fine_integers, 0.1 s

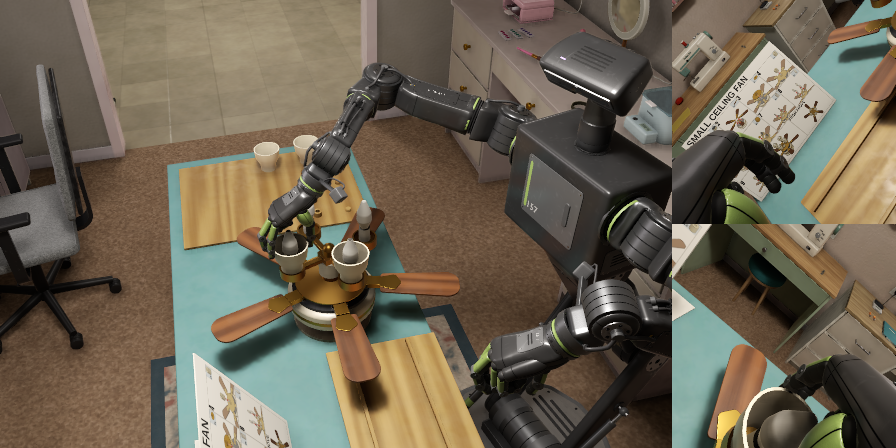R 576 -225 263, 1 2 -100, 99 -10 1, 70, tips 16 7 124, 23 93 127, 6 92 125, -11 44 55, -22 42 51. L 434 345 367, 0 -1 -100, -82 57 0, 48, tips 15 -15 124, 24 -78 125, 6 -79 126, -9 -40 66, -22 -39 60. Base. Camera 917 842 1220, -30 -72 -63, -91 41 -4
57629,-22461,26264,-23252,-20974,-389,7023,1556,687,12417,2297,9269,12700,608,9151,12496,-1050,4354,5520,-2215,4171,5056,43404,34541,36732,14572,-27808,84,4849,1488,-1506,12380,2413,-7840,12550,610,-7870,12563,-950,-3968,6606,-2169,-3861,5955,0,0,0

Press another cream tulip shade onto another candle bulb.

57616,-22510,26531,-23283,-20967,-433,5557,1559,2147,12323,2301,9222,12697,604,7984,12396,-1073,4383,5480,-2085,4122,5134,43344,34560,36741,14574,-27813,107,4860,1469,-1433,12386,2415,-7824,12548,613,-7933,12560,-950,-3968,6613,-2140,-3892,5881,-13,-1,-5
